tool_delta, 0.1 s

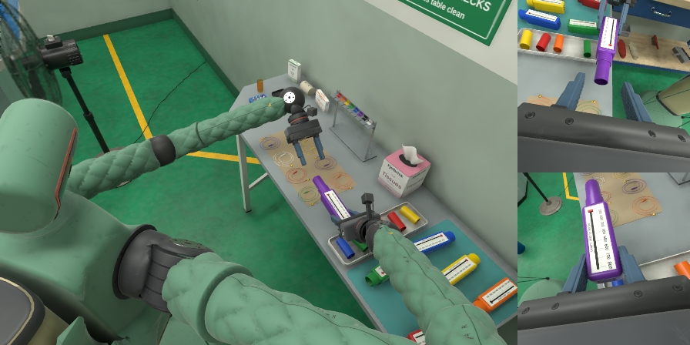R 222 867 596, -28 60 75, 94 0 35, 44. L 148 813 787, 30 56 -77, -93 0 -36, 56. Camera 1016, -3 74 67, 100 3 0

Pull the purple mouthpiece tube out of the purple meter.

R500500500500500500490 L499500505
